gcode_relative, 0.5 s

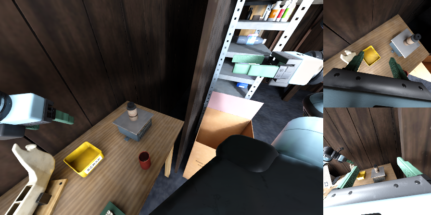R 314 -382 387, 87 48 -7, 48 -88 -7, 110. L 505 87 265, 51 -19 -84, -35 -94 0, 73. Base. Camera 181 -47 480, 64 -43 -64, -56 -83 0

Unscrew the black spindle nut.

T1 G91 G1 X12.0 Y8.1 Z-6.3 A5.9 B4.6 C2.0 S110.0
